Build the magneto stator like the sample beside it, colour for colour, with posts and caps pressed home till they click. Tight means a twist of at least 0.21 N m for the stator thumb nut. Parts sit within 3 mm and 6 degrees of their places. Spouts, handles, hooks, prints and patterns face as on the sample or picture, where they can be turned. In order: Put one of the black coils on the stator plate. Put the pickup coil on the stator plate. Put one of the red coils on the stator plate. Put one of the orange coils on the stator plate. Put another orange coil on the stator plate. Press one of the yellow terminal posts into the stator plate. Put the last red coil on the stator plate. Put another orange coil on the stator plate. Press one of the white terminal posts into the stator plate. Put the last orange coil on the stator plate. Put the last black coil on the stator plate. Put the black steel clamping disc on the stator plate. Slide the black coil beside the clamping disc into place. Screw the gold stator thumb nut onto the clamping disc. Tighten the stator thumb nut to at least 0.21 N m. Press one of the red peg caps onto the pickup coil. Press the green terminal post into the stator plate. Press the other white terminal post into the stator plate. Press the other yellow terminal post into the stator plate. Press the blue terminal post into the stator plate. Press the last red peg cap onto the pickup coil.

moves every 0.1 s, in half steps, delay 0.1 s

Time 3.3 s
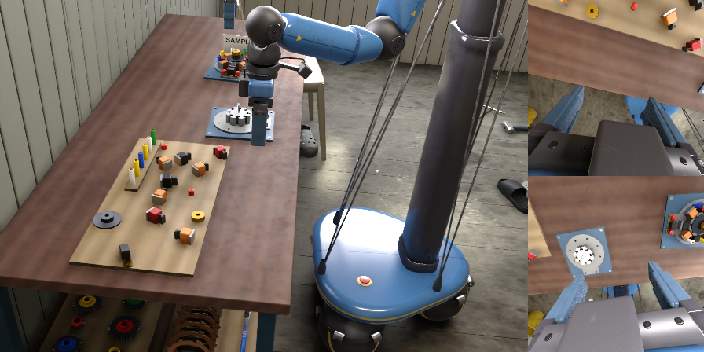C535 R481637638500600500502500600094e554603660 L504654511500600500502500600094e572612550

hold
B501503500
B505511498
B511522497
L497504494 B517533496
B521543495
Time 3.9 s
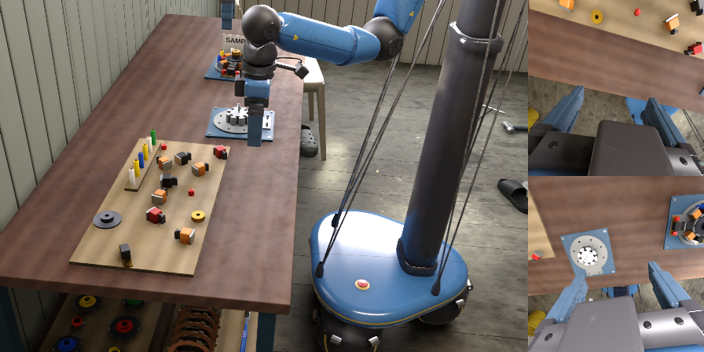C535 R478636632500600499503501600094e550603652 L500653504500600500502500600094e567612542

B524550493
B526554492
B527556492
B528557492
R503498504 B527554493
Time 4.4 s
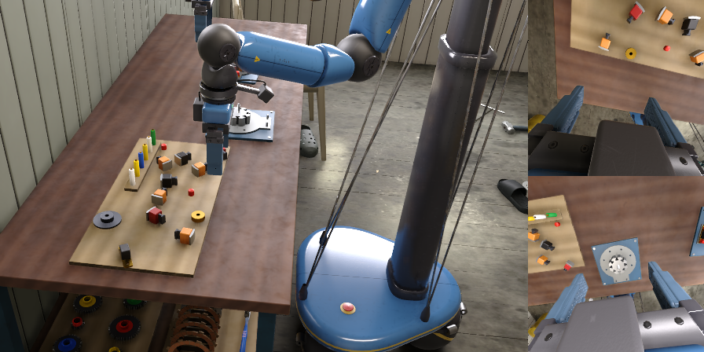C535 R462637605500600500505500600094e536603624 L481654477500600500505500600094e549612514

B525550493
B522545494
B518538495
B513528496
B508517497
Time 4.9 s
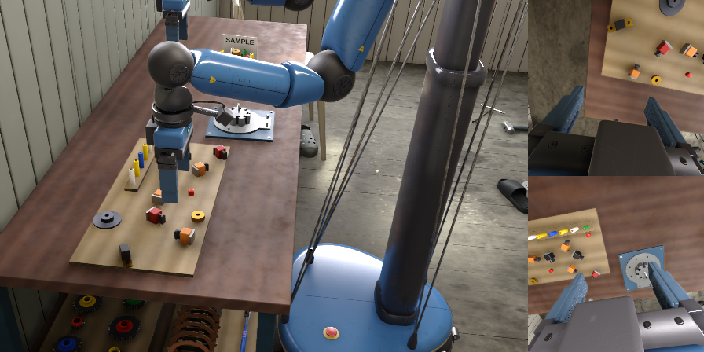C535 R450637584500600501508499600094e524603603 L465655456501600501507499600094e535612493

hold
hold
hold
hold
hold
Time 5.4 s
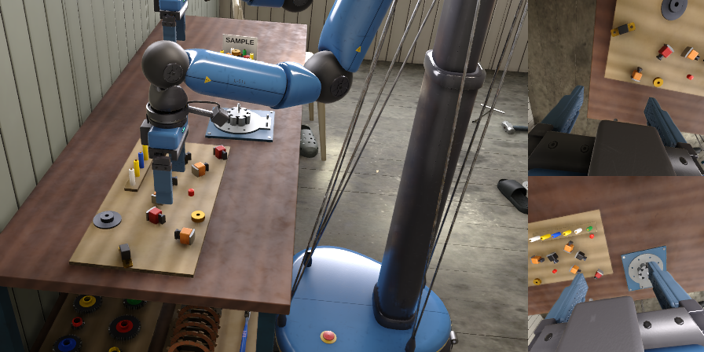C535 R450636586500600500508500600094e523603602 L465653457500600500508500600094e534612492

hold
hold
hold
hold
hold
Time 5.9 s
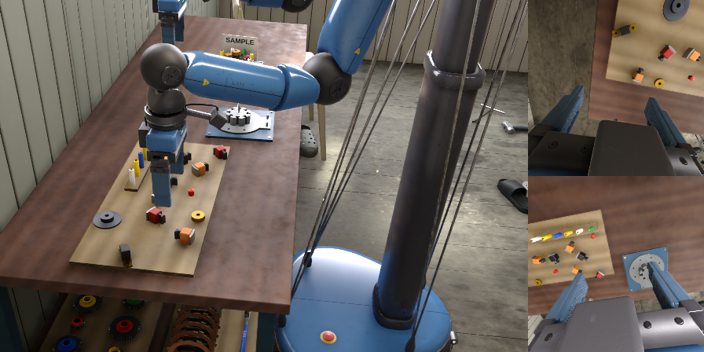C535 R449637584500600500508500600094e523603602 L465654456500600500508500600094e534612492

R504502514500502500500 L498498514500500500460
R506506528500506500500 L492498529500498500460
R509512551500510500500 L485496554500496500460
R514516577500514502500 L480494579500494500500
R520518592500518502500 L473494604500492500500
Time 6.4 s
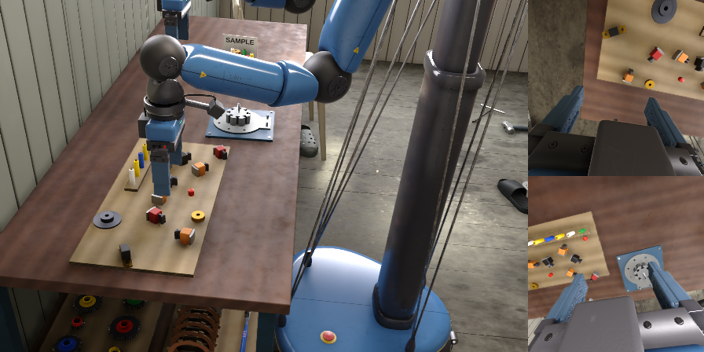C535 R452639595499600500515500599094e527606607 L462653467500600500505500600082e535613496

R523516600500518500500 L469496621500492500460
R525514600500518498500 L470500625500492500500
R527514597500520498500 L468506625502492500500
R527516595502520500500 L466512624502492502500
R528518593502518500500 L467514619502492502500
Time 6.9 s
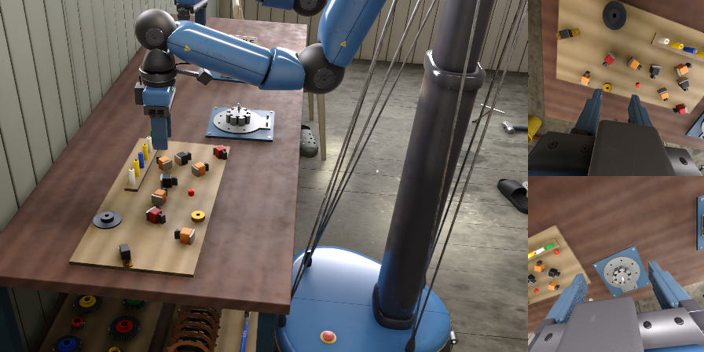C535 R459644622500600500533500594094e534610617 L453654501500600500497500600042e531612505

R538518590500520500500 L474516606502492500500
R548518589500520500500 L476516590502494500500
R556518585502520500500 L484512565500496502500
R559518581502520500500 L491506538500498502500
R561518577500522500500 L496502515
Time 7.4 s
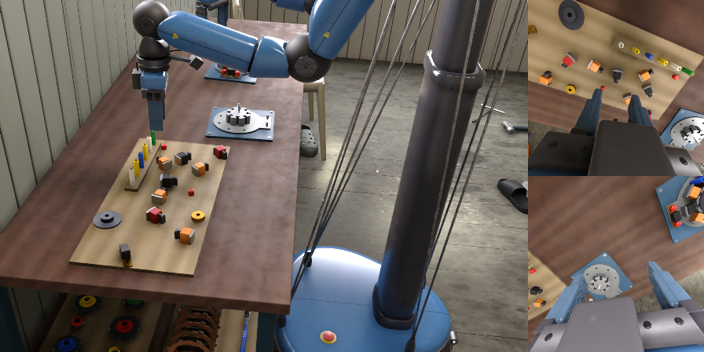C535 R472649646500600500550500587094e545613623 L448658523500600499492501600042e526610512

R561518577500522500500 L498500502
R564516576502520500500
R568514574502520498500
R575510565502524498500
R582504558502524500500
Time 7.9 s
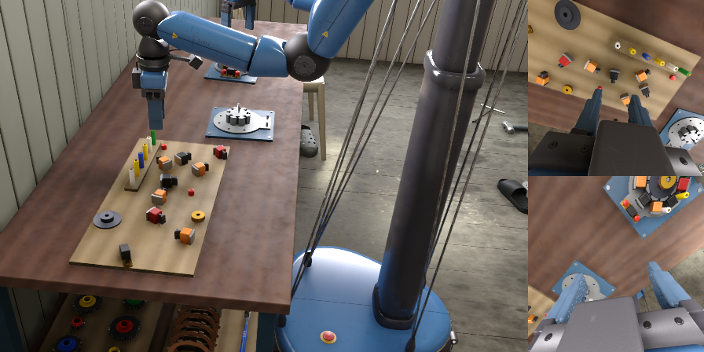C535 R490653667500600500567500574094e555616625 L448658523500600500492500600042e526610512

R588502553500524500500
R591500549500524500500
R591498547502524500500
R592500542502524498500
R595500534500524498500
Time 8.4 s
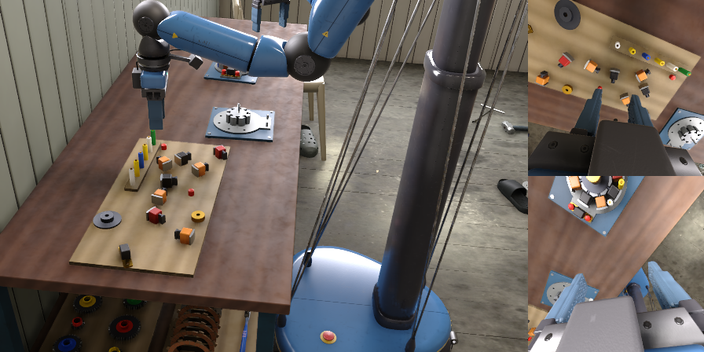C535 R513653679499600500581501559094e563617622 L448658523500600500492500600042e526610512

R598500525500526498500
R599500517500528498500
R600500509502528500500
R596498506502526500500
R588498507500522498500
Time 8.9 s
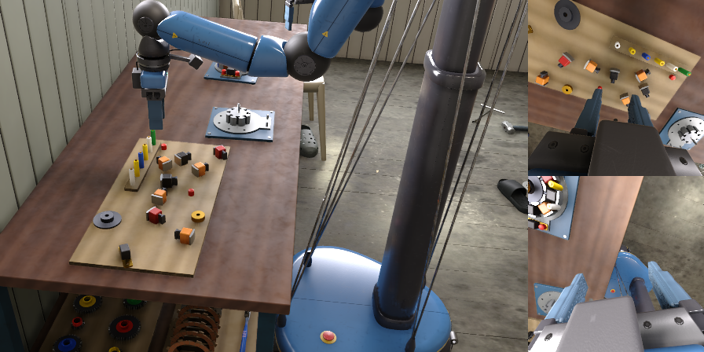C535 R542653684499600500594501534094e572618613 L448658523500600500492500600042e526610512

R563500506500516498500
R539500503500510498500
R516500502
R504500501
hold
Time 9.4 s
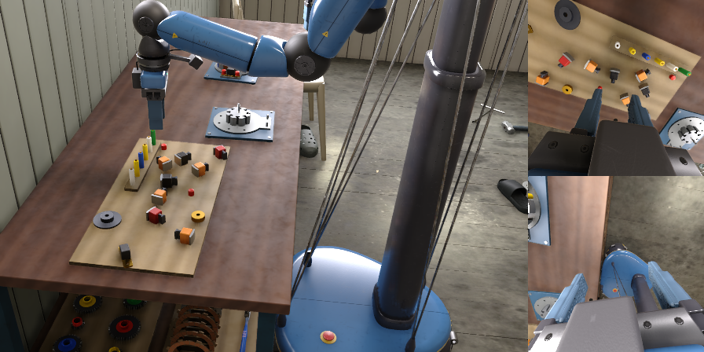C535 R552653685500600500597500526094e572618611 L448658523500600500492500600042e526610512

hold
hold
R500500500500502500500
hold
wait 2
R500508500e500508498 L500508500e500508500
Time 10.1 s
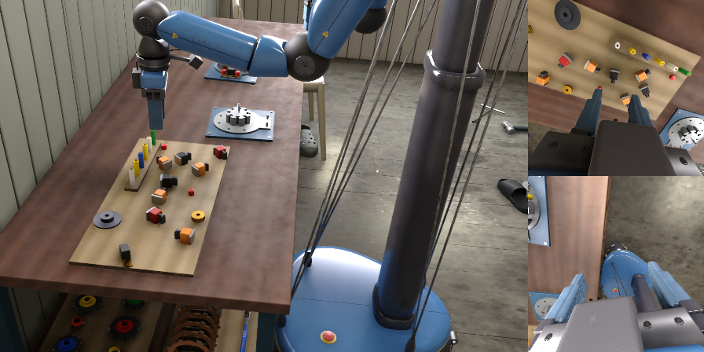C535 R552653685500600500597500525094e572618611 L448658523500600500492500600042e526610512

R500522500e500524498 L500522498e500524500
R500538498e500538498 L502536500e500538500
R500548500e501542496 L500548500e500542500
R500550500e501540496 L500550500e500542500
R500542500e500540498 L500544500e500540500
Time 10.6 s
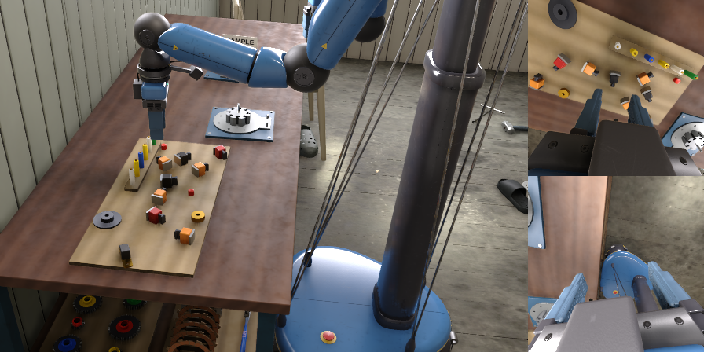C535 R552663685500600500597500525094e572627611 L448667523500600500492500600042e526619512

R500540500e500540498 L500540500e500540500
R500540500e500540498 L500538500e500540500
R502538500e500540498 L500536500e500540500
R500536500e500540500 L500536500e500540500
R500532500e500540500 L500534500e500540500
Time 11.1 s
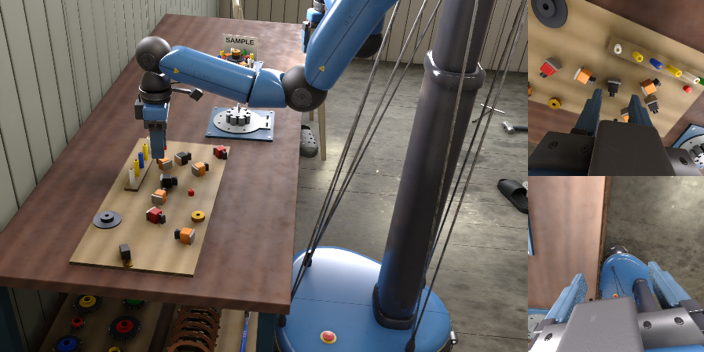C535 R552674685500600500597500525094e572638611 L448678523500600500492500600042e526630512

R500522500e498536502 L500524500e498536500
hold
hold
hold
hold
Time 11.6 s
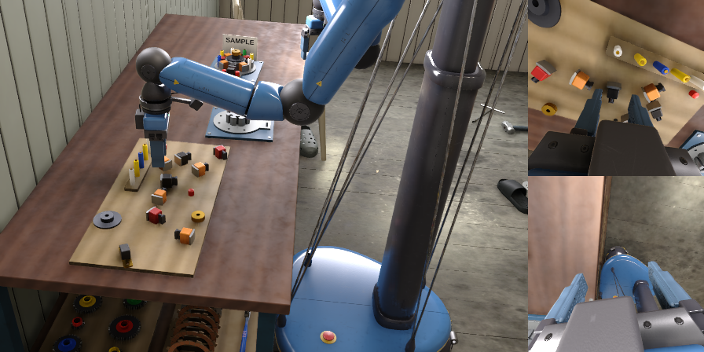C535 R552678685500600500597500525094e572642611 L447682523500600500492500600042e526634512

R500502500
L500504500
L502512498
L502522498
L503536496
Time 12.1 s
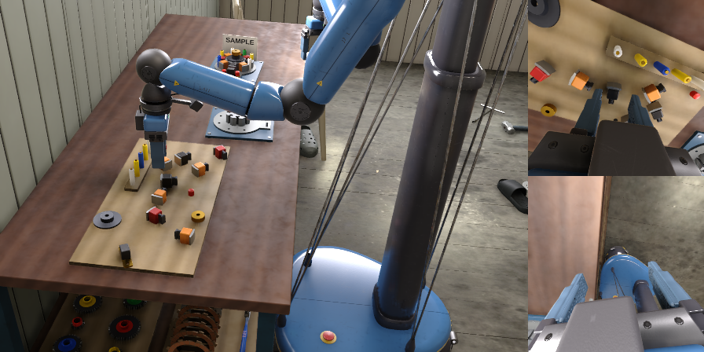C535 R552678685500600500597500525094e572642611 L448684523500600500492500600042e527635512

L501546496
L502548498
L500542500
L500530500
L500516500
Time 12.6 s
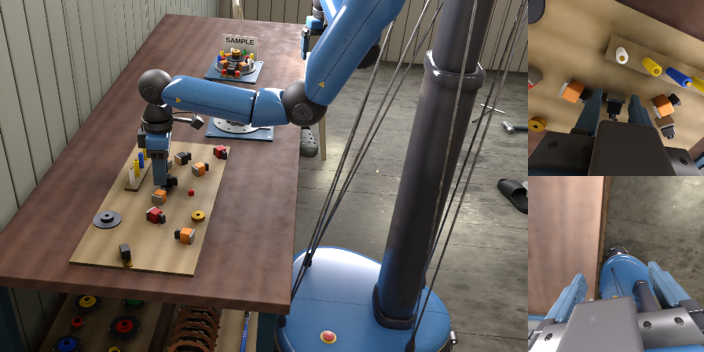C535 R552678685500600500597500525094e572642611 L448696522500600500492500600042e527635511

hold
hold
L500500500500502500460
L500500500500502500460
L500498500500500500460
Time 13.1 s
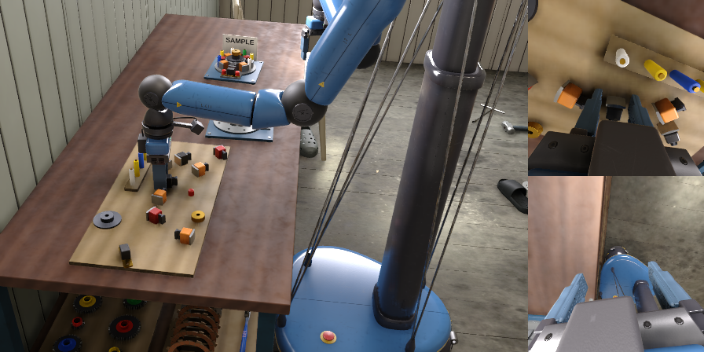C535 R552678685500600500597500525094e572642611 L448697522500600500493500600042e527635511

hold
L500500500500500500468
hold
hold
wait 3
L500486500
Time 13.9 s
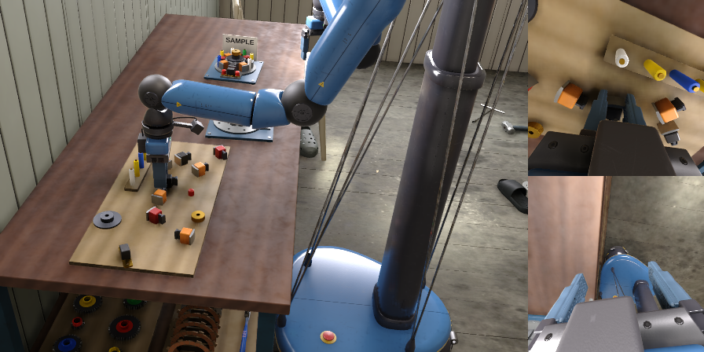C535 R552678685500600500597500525094e572642611 L448697522500600500493500600027e527635511

L502468502
L506450511500504500500
L512440527500512500500
L526450561500530500500
L541468597500548498500
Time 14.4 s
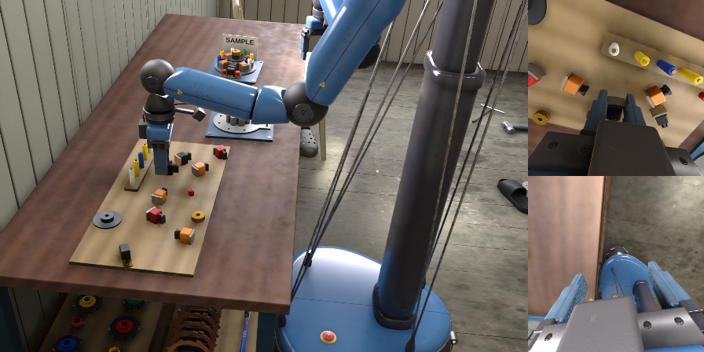C535 R552678685500600500597500525094e572642611 L450686527499600500500500600027e529636513

L550476619500558498500
L553480624502560500500
L555482626502562500500
L555484626500562500500
L553486626500562498500
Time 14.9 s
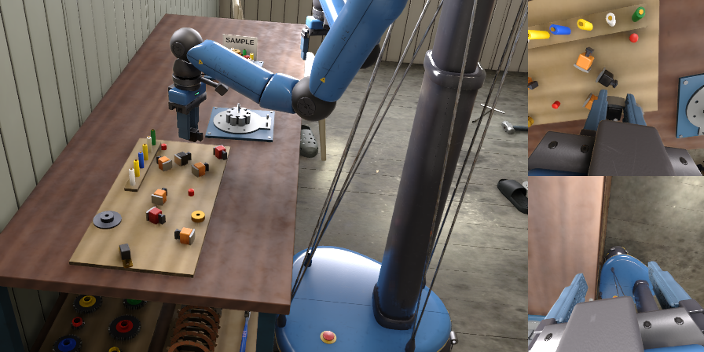C535 R552678685500600500597500525094e572642611 L464680559500600500553500585027e534636523

L553488626502562498500
L553490626502560500500
L553492628500560500500
L553494628500562500500
L553498624502562500500
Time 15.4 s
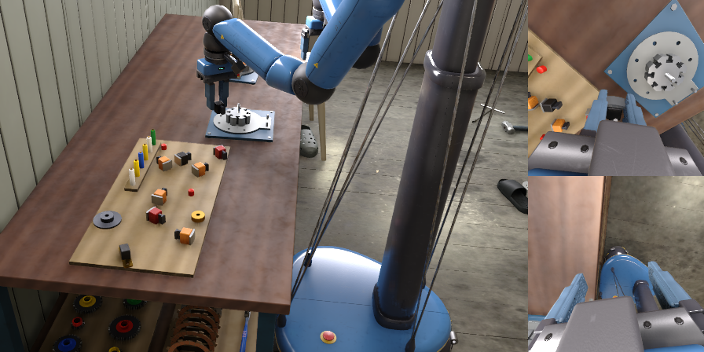C535 R552678685500600500597500525094e572642611 L479677594500600499591500541027e533631539

L547500613502556500500
L541500599502548500500
L529500571502534500500
L517500540500520500500
L506498517
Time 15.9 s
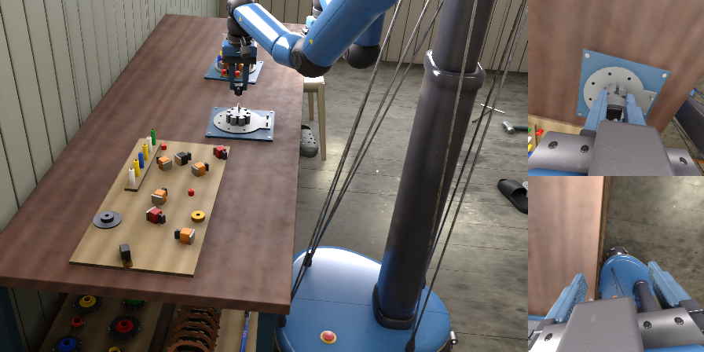C535 R552678685500600500597500525094e572642611 L490678620500600500600500498027e533623553

hold
hold
hold
L500512500
L500528502
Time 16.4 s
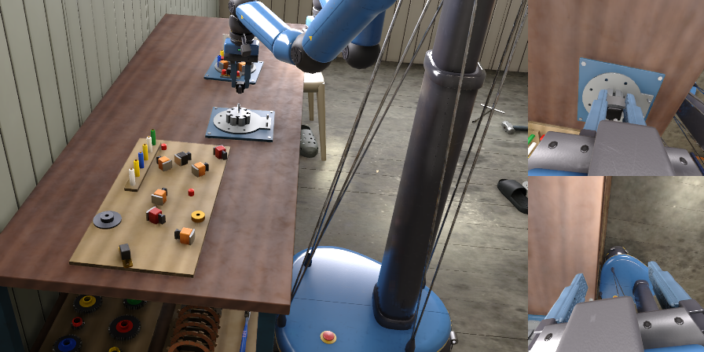C535 R552678685500600500597500525094e572642611 L490678621500600500600500497027e533623554

L500542502
L502548502
L502540502
L500528502
L500518500
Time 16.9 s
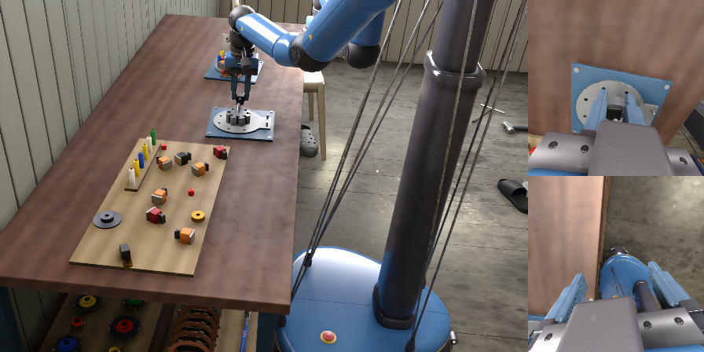C535 R552678685500600500597500525094e572642611 L491689622500600500600500497027e533622555

L500512498
hold
L502500500
hold
hold
L502508500
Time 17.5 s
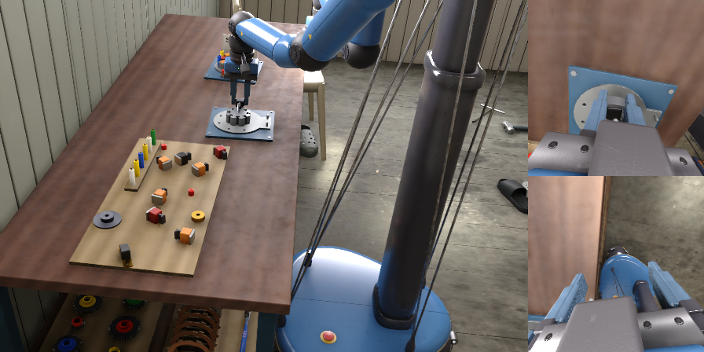C535 R552678685500600500597500525094e572642611 L490691622500600500600500497027e533622555

L502518500
L502520500
L502516500500500498510
L502508500500500498507
hold
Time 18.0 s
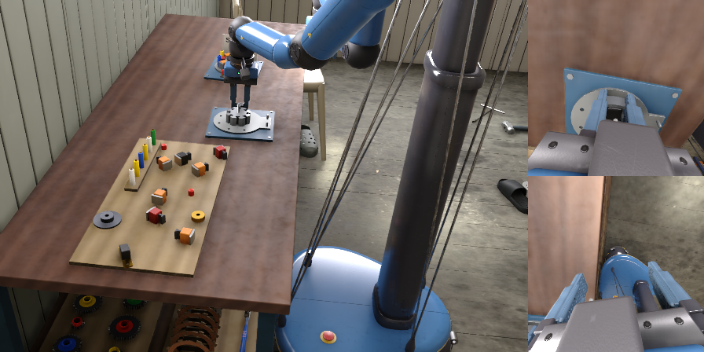C535 R552678685500600500597500525094e572642611 L491695622500600499600500496027e532622555

hold
hold
hold
hold
hold
L498484500
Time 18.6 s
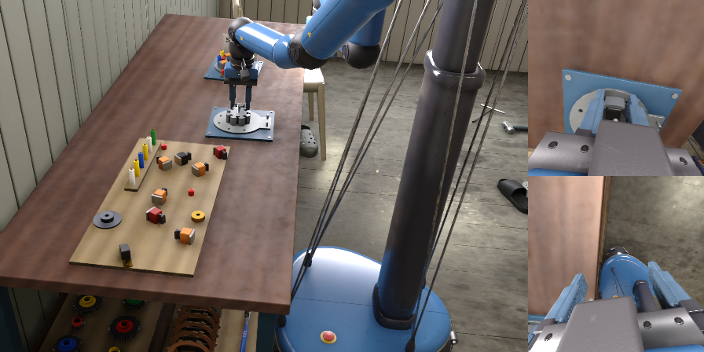C535 R552678685500600500597500525094e572642611 L491696622501600499600499496034e532622556

L500468500
L500448498
L499436492500500500497
L490444467500498500500
L481462436500494500500
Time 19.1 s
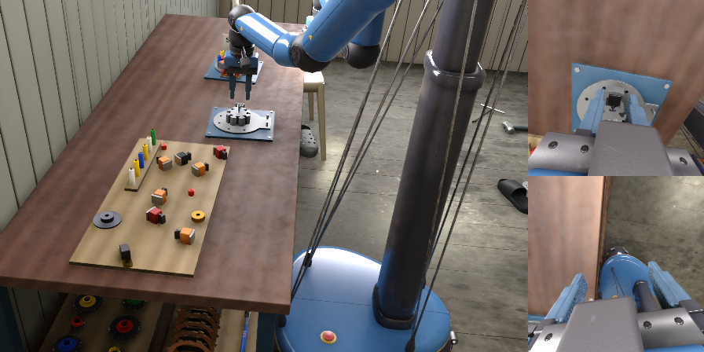C535 R552678685500600500597500525094e572642611 L490683620500600500600500497034e533624552

L471480403500492500500
L462494380500492500500
L460502368498490500500
L460504368498490500500
L460504368500490500500
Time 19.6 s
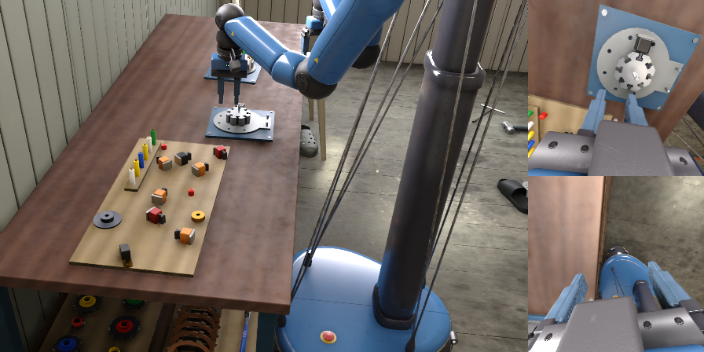C535 R552678685500600500597500525094e572642611 L481680591500600500600500505031e537635532

L460504368500490500500
L460506368498490500500
L460508368498490500500
L460508368498490500500
L461508370498488500500
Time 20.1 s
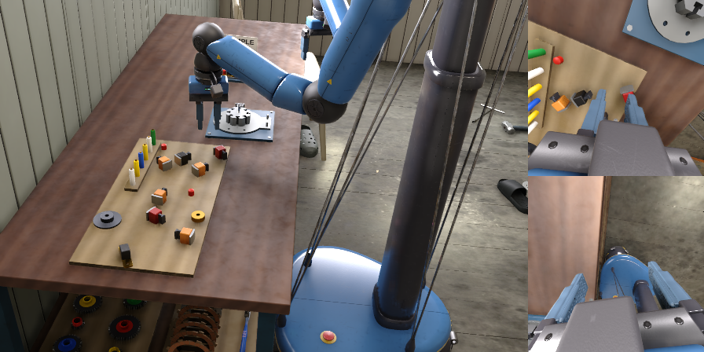C535 R552678685500600500597500525094e572642611 L470681556500600501599500514031e540639518

L461508370498488500500
L458510368498490500500
L458512368498490500500
L458510368498490500500
L460510368498490500500
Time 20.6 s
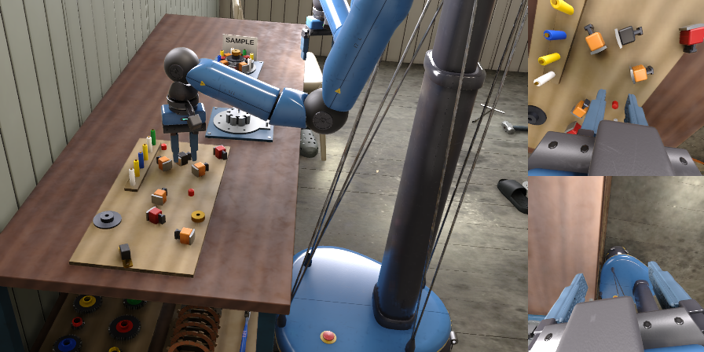C535 R552678685500600500597500525094e572642611 L460683520500600501597499524031e537639509

L460512368498490500500
L458514368498490500500
L459514370498490500500
L460516368498490500500
L461516370498490502500
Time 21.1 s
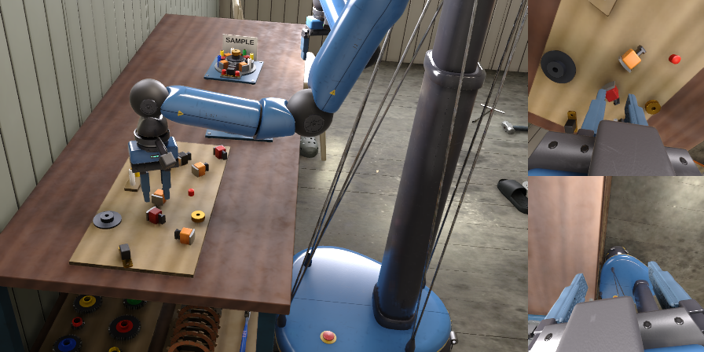C535 R552678685500600500597500525094e572642611 L449687485501600500595499533031e525634498

L464514382498492502500
L469512399498492500500
L478508428
L486504457500496500500
L493502481
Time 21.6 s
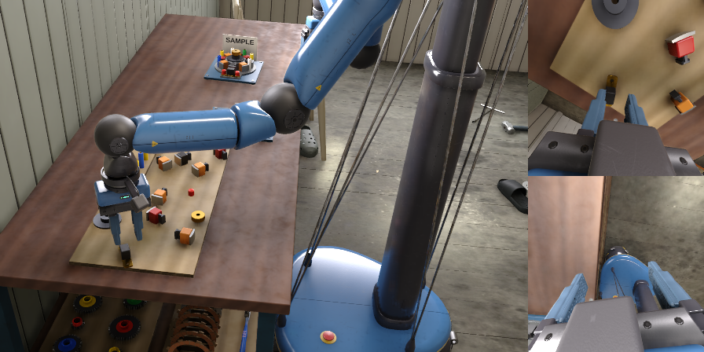C535 R552678685500600500597500525094e572642611 L441690459501600500592499539031e514626487

hold
hold
L500506502
L501516504498502500500
L501524504
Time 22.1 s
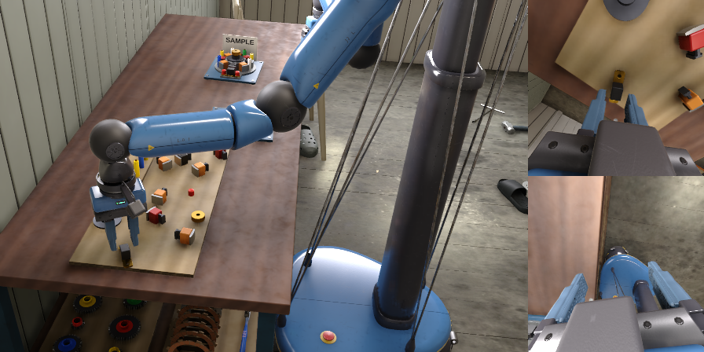C535 R552678685500600500597500525094e572642611 L440691458501600500592499540031e514626487

L499528504
L498524502
L500514500
L500506498
hold
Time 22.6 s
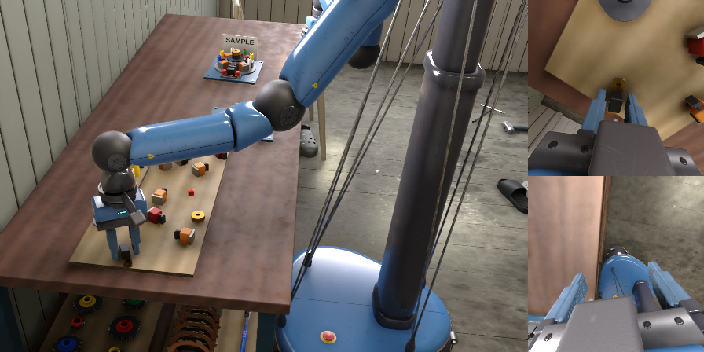C535 R552678685500600500597500525094e572642611 L440697458501600500592500539031e513625487

hold
L500498500500500500469
hold
hold
hold
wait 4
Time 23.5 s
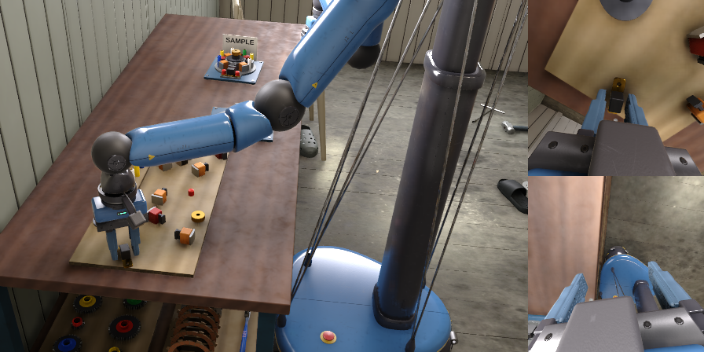C535 R552678685500600500597500525094e572642611 L440697458501600500592500539023e513625487

hold
hold
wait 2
L502486502
L503472506
L511462523500502502500
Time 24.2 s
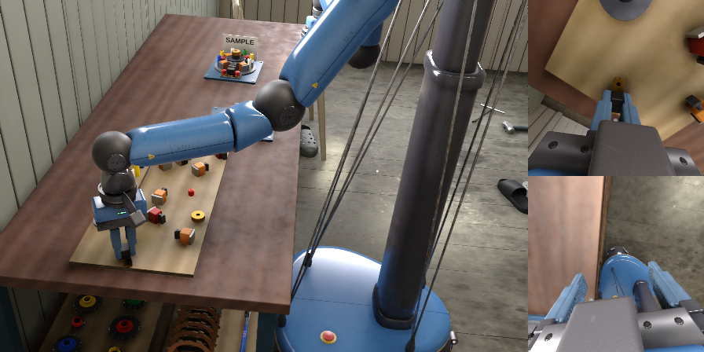C535 R552678685500600500597500525094e572642611 L440695458501600500592500539017e514626488

L524456547502504500500
L538464578500506500500
L548474603500510500500
L556482616500510498500
L558482619502510498500
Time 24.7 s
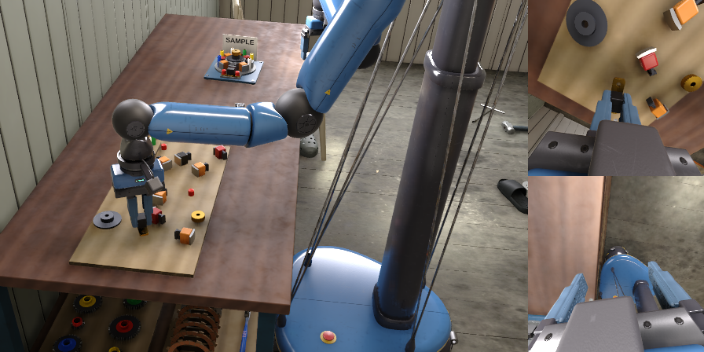C535 R552678685500600500597500525094e572642611 L449686478500600499594501533017e529635499

L558486617502510500500
L556488618502510500500
L558488619502510498500
L558488619502510498500
L556488620502510500500
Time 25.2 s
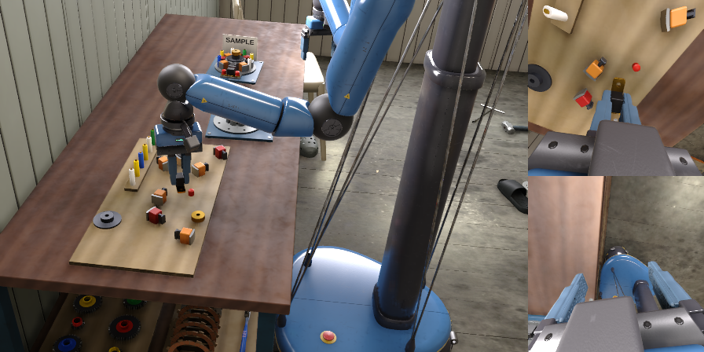C535 R552678685500600500597500525094e572642611 L465682510500600499597500524017e544641508

L556490620502510500500
L556492618502510500500
L558492617502510500500
L558492619502510500500
L558492621500510498500
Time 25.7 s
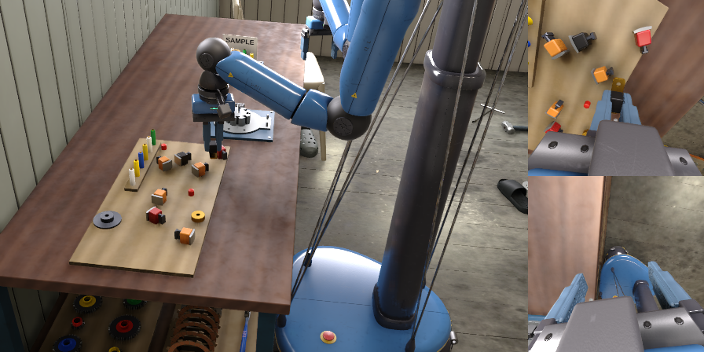C535 R552678685500600500597500525094e572642611 L479679539500600500599500516017e551642511

L556494620500510498500
L556494620502510500500
L556496620502510500500
L556496622502510498500
L556496622502510498500
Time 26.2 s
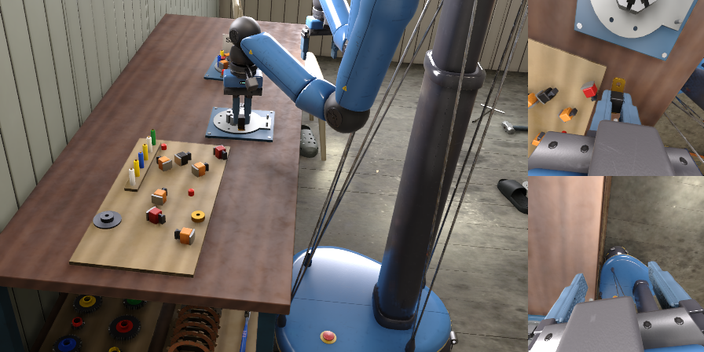C535 R552678685500600500597500525094e572642611 L496678574500600499600500506017e550640521

L556498620502510500500
L550502606502510500500
L542506589502508500500
L527504555
L511502523
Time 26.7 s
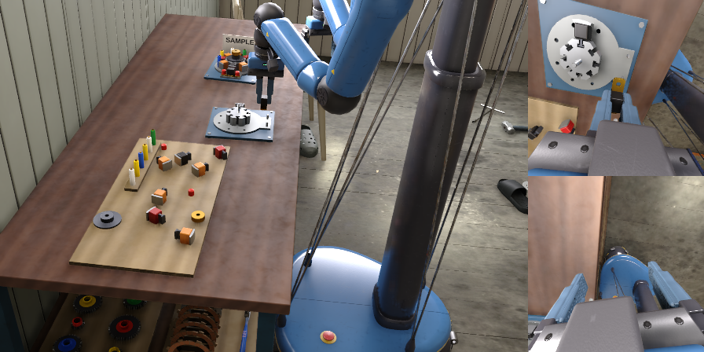C535 R552678685500600500597500525094e572642611 L510678602500600499600500497017e548637534

hold
hold
hold
hold
hold
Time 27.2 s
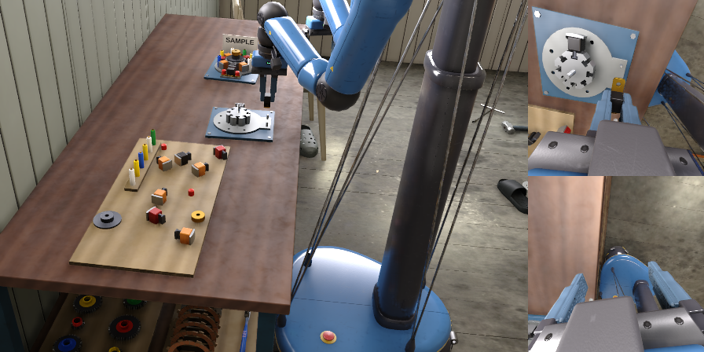C535 R552678685500600500597500525094e572642611 L510678603500600500600500498017e548637534

L496498497 B499501498
L491498493500498500500 B498501494
L487500490500494500500 B496501489
L482500488500494500500 B495502485
L478498487500494500500 B494503482
